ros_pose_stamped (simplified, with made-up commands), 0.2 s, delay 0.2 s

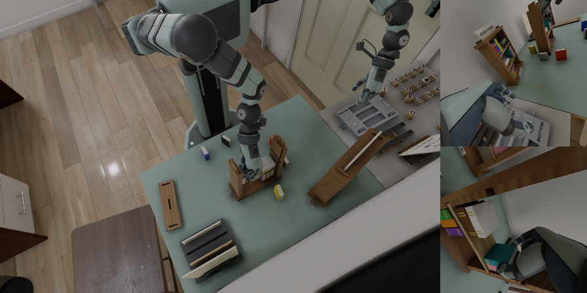R 495 -120 142, 0 -44 -90, 100 0 0, 24, tips 13 13 105, 13 62 105, 5 38 53, -9 37 46. L 441 366 143, -18 -24 -95, -81 58 0, 38, tips 13 -5 104, 13 -73 105, 5 -36 62, -8 -34 56. Base. Camera 744 -269 891, -44 14 -89, 47 88 -9
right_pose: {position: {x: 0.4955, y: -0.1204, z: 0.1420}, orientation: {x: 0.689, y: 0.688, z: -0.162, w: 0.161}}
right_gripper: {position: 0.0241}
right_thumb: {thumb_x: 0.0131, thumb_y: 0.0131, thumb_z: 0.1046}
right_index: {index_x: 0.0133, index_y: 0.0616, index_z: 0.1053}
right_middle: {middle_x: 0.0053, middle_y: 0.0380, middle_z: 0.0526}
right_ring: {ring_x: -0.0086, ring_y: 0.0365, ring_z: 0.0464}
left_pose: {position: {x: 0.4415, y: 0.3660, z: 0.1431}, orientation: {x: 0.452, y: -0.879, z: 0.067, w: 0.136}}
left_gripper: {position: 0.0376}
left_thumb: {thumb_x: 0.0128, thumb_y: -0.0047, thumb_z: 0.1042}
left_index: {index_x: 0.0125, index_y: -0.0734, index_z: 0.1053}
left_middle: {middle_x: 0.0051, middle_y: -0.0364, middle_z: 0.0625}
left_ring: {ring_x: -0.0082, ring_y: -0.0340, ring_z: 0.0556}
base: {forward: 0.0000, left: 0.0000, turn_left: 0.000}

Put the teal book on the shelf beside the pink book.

right_pose: {position: {x: 0.4950, y: -0.1199, z: 0.1411}, orientation: {x: 0.689, y: 0.688, z: -0.162, w: 0.160}}
right_gripper: {position: 0.0277}
right_thumb: {thumb_x: 0.0127, thumb_y: 0.0105, thumb_z: 0.1046}
right_index: {index_x: 0.0129, index_y: 0.0645, index_z: 0.1055}
right_middle: {middle_x: 0.0053, middle_y: 0.0380, middle_z: 0.0525}
right_ring: {ring_x: -0.0086, ring_y: 0.0366, ring_z: 0.0463}
left_pose: {position: {x: 0.4413, y: 0.3661, z: 0.1432}, orientation: {x: 0.453, y: -0.879, z: 0.067, w: 0.136}}
left_gripper: {position: 0.0377}
left_thumb: {thumb_x: 0.0127, thumb_y: -0.0041, thumb_z: 0.1042}
left_index: {index_x: 0.0126, index_y: -0.0736, index_z: 0.1053}
left_middle: {middle_x: 0.0051, middle_y: -0.0369, middle_z: 0.0618}
left_ring: {ring_x: -0.0082, ring_y: -0.0340, ring_z: 0.0557}
